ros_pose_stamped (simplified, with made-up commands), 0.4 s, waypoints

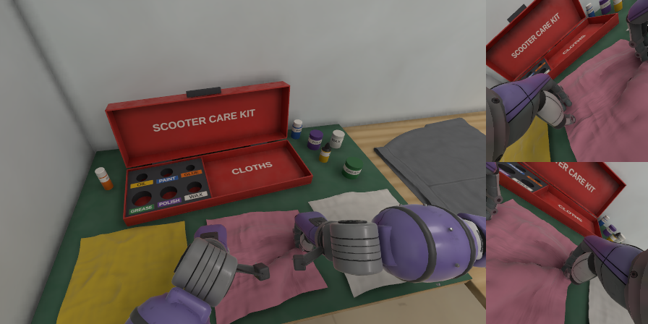R 601 -54 16, 0 0 -100, 97 -26 0, 0, tips 13 49 121, 21 52 124, 4 54 124, -12 50 122. L 644 135 23, 1 0 -100, -96 26 -1, 18, tips 15 -30 125, 21 -64 126, 4 -61 125, -13 -63 122. Base. Camera 395 188 550, 67 -30 -68, -40 -92 0
right_pose: {position: {x: 0.6007, y: -0.0537, z: 0.0157}, orientation: {x: 0.794, y: 0.608, z: 0.002, w: 0.001}}
right_gripper: {position: 0.0000}
right_thumb: {thumb_x: 0.0126, thumb_y: 0.0493, thumb_z: 0.1205}
right_index: {index_x: 0.0206, index_y: 0.0518, index_z: 0.1243}
right_middle: {middle_x: 0.0037, middle_y: 0.0539, middle_z: 0.1244}
right_ring: {ring_x: -0.0125, ring_y: 0.0495, ring_z: 0.1221}
left_pose: {position: {x: 0.6440, y: 0.1349, z: 0.0233}, orientation: {x: -0.607, y: 0.794, z: -0.003, w: 0.003}}
left_gripper: {position: 0.0180}
left_thumb: {thumb_x: 0.0150, thumb_y: -0.0299, thumb_z: 0.1247}
left_index: {index_x: 0.0212, index_y: -0.0644, index_z: 0.1256}
left_middle: {middle_x: 0.0039, middle_y: -0.0614, middle_z: 0.1253}
left_ring: {ring_x: -0.0126, ring_y: -0.0631, ring_z: 0.1216}
base: {forward: 0.0000, left: 0.0000, turn_left: 0.000}

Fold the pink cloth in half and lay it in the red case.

right_pose: {position: {x: 0.6007, y: -0.0539, z: 0.0152}, orientation: {x: 0.794, y: 0.607, z: 0.002, w: 0.001}}
right_thumb: {thumb_x: 0.0204, thumb_y: 0.0793, thumb_z: 0.1012}
right_index: {index_x: 0.0196, index_y: 0.0308, index_z: 0.1132}
right_middle: {middle_x: 0.0050, middle_y: 0.0422, middle_z: 0.1190}
right_ring: {ring_x: -0.0124, ring_y: 0.0501, ring_z: 0.1220}
left_pose: {position: {x: 0.6384, y: 0.1320, z: 0.0207}, orientation: {x: -0.607, y: 0.795, z: -0.003, w: 0.003}}
left_gripper: {position: 0.0620}
left_thumb: {thumb_x: 0.0149, thumb_y: -0.0082, thumb_z: 0.1248}
left_index: {index_x: 0.0212, index_y: -0.0850, index_z: 0.1256}
left_middle: {middle_x: 0.0039, middle_y: -0.0855, middle_z: 0.1258}
left_ring: {ring_x: -0.0126, ring_y: -0.0864, ring_z: 0.1215}
